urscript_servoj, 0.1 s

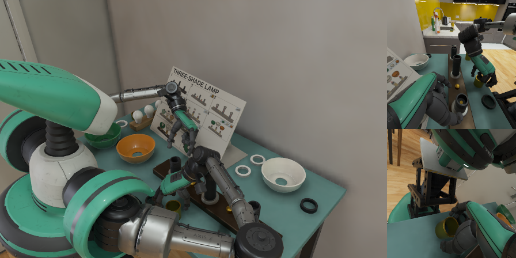R joints 84 61 -83 127 117 -77 -73, 292 -110 43, 0 0 -100, -71 71 0, 64, tips 15 7 125, 23 87 125, 6 86 125, -10 40 66, -21 39 60. L joints 84 36 -72 85 124 -79 -17, 445 19 122, -59 -16 -79, -26 97 0, 45, tips 15 -6 124, 15 -87 126, 6 -44 74, -10 -40 66, -21 -39 60. Torso joints 225. Base. Camera -140 -652 823, 57 59 -57, 71 -70 -1
servoj([1.4744, 1.0601, -1.4526, 2.2192, 2.0338, -1.3495, -1.2788]) # right
rq_move(84) # right
set_thumb([0.015, 0.007, 0.125]) # right
set_index([0.023, 0.087, 0.125]) # right
set_middle([0.006, 0.086, 0.125]) # right
set_ring([-0.010, 0.040, 0.066]) # right
set_little([-0.021, 0.039, 0.060]) # right
servoj([1.4633, 0.6280, -1.2508, 1.4906, 2.1670, -1.3702, -0.2923]) # left
rq_move(137) # left
set_thumb([0.015, -0.006, 0.124]) # left
set_index([0.015, -0.087, 0.126]) # left
set_middle([0.006, -0.044, 0.074]) # left
set_ring([-0.010, -0.040, 0.066]) # left
set_little([-0.021, -0.039, 0.060]) # left
set_torso([0.225])
set_base([0.000, 0.000, 0.0000])

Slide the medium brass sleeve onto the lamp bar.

rq_move(107) # right
set_thumb([0.015, 0.011, 0.125]) # right
set_index([0.023, 0.082, 0.125]) # right
set_middle([0.006, 0.081, 0.125]) # right
set_little([-0.021, 0.040, 0.060]) # right
rq_move(136) # left
set_thumb([0.016, -0.006, 0.124]) # left
set_index([0.015, -0.088, 0.126]) # left
set_little([-0.021, -0.040, 0.059]) # left
set_base([0.000, 0.000, -0.0001])
